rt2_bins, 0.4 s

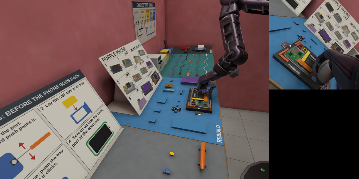R 237 -443 834, 0 0 -100, 50 -86 0, 0, tips 14 35 90, 16 42 91, 5 37 55, -8 34 50, -17 33 45. Base. Camera 828 -134 1201, -49 -75 -45, -79 60 -12

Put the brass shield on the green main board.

0 128 106 133 128 128 128 210 123 95 143 122 163 143 128 128 132 128 127 131 128 128 131 128 128 128
